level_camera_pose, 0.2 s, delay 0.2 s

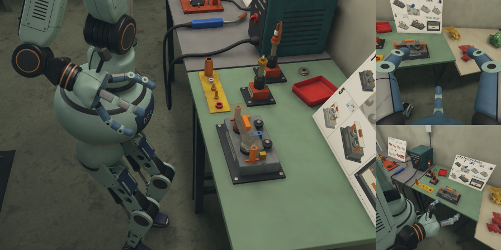R -114 562 658, 89 42 -18, -32 30 -90, 123, tips 0 -70 147, 60 35 147, -60 35 147. Base. Camera 828, 0 68 73, 100 0 0
R471640414589542482468530410123t500500500i500500500m500500500 B500500500

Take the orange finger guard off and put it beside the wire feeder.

R494646423574565482445542427095t500510500i484491500m516491500
